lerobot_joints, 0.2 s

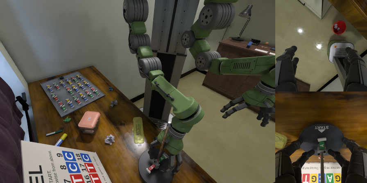R joints -36 27 28 41 126 108 125, 594 69 40, 29 -20 -94, 58 82 0, 105, tips 18 -57 147, 18 64 147, -18 26 147, -18 -27 147. L joints 35 -39 93 65 105 165 160, 358 390 156, 0 0 -100, 0 -100 0, 126, tips 18 74 147, 18 -74 147, -18 -74 147, -18 74 147. Torso joints 670. Base. Camera 840 27 579, -76 -19 -63, -27 96 3
{"right_j1.pos": -35.6, "right_j2.pos": 26.9, "right_j3.pos": 27.9, "right_j4.pos": 41.4, "right_j5.pos": 126.2, "right_j6.pos": 108.2, "right_j7.pos": 125.4, "right_grip.pos": 84, "right_thumb_x.pos": 18.4, "right_thumb_y.pos": -57.3, "right_thumb_z.pos": 146.7, "right_index_x.pos": 18.4, "right_index_y.pos": 64.0, "right_index_z.pos": 146.7, "right_middle_x.pos": -18.4, "right_middle_y.pos": 26.1, "right_middle_z.pos": 146.6, "right_ring_x.pos": -18.4, "right_ring_y.pos": -26.5, "right_ring_z.pos": 146.8, "left_j1.pos": 34.7, "left_j2.pos": -39.1, "left_j3.pos": 92.8, "left_j4.pos": 64.6, "left_j5.pos": 104.8, "left_j6.pos": 165.0, "left_j7.pos": 160.0, "left_grip.pos": 100, "left_thumb_x.pos": 18.4, "left_thumb_y.pos": 74.0, "left_thumb_z.pos": 146.6, "left_index_x.pos": 18.4, "left_index_y.pos": -74.1, "left_index_z.pos": 146.5, "left_middle_x.pos": -18.4, "left_middle_y.pos": -74.1, "left_middle_z.pos": 146.5, "left_ring_x.pos": -18.4, "left_ring_y.pos": 74.1, "left_ring_z.pos": 146.5, "t1.pos": 670.4, "forward.pos": 0.0, "left.pos": 0.0, "turn_left.pos": 0.0}

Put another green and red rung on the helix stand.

{"right_j1.pos": -35.4, "right_j2.pos": 26.5, "right_j3.pos": 29.9, "right_j4.pos": 41.8, "right_j5.pos": 125.7, "right_j6.pos": 111.2, "right_j7.pos": 123.1, "right_grip.pos": 64, "right_thumb_x.pos": 18.3, "right_thumb_y.pos": -39.3, "right_thumb_z.pos": 146.8, "right_index_x.pos": 18.4, "right_index_y.pos": 53.0, "right_index_z.pos": 146.7, "right_middle_x.pos": -18.4, "right_middle_y.pos": 23.2, "right_middle_z.pos": 146.6, "right_ring_x.pos": -18.4, "right_ring_y.pos": -22.6, "right_ring_z.pos": 146.8, "left_j1.pos": 34.7, "left_j2.pos": -39.1, "left_j3.pos": 92.8, "left_j4.pos": 64.6, "left_j5.pos": 104.8, "left_j6.pos": 165.0, "left_j7.pos": 160.0, "left_grip.pos": 100, "left_thumb_x.pos": 18.4, "left_thumb_y.pos": 74.0, "left_thumb_z.pos": 146.6, "left_index_x.pos": 18.4, "left_index_y.pos": -74.1, "left_index_z.pos": 146.5, "left_middle_x.pos": -18.4, "left_middle_y.pos": -74.1, "left_middle_z.pos": 146.5, "left_ring_x.pos": -18.4, "left_ring_y.pos": 74.1, "left_ring_z.pos": 146.5, "t1.pos": 670.4, "forward.pos": -0.1, "left.pos": -0.2, "turn_left.pos": 0.0}
